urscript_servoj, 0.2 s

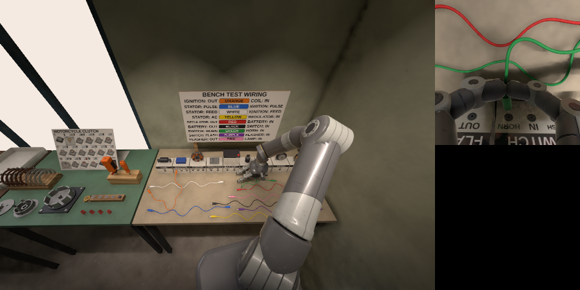R joints 51 54 30 103 -54 34 -79, 564 -249 39, 10 -1 -99, 22 98 2, 0, tips 0 -14 158, 30 112 166, 0 7 160, -30 113 166. Torso joints 832. Base. Camera 20 138 907, 71 -17 -68, -23 -97 0
servoj([0.8872, 0.9375, 0.5160, 1.8000, -0.9463, 0.5963, -1.3774])
rq_move(255)
set_thumb([0.000, -0.014, 0.158])
set_index([0.030, 0.112, 0.166])
set_middle([0.000, 0.007, 0.160])
set_ring([-0.030, 0.113, 0.166])
set_torso([0.832])
set_base([0.000, 0.000, 0.0000])

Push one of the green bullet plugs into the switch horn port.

servoj([0.8802, 0.9528, 0.5178, 1.7722, -0.9443, 0.6115, -1.3906])
set_thumb([0.000, -0.011, 0.156])
set_middle([0.000, 0.001, 0.157])
set_base([0.000, 0.000, -0.0001])
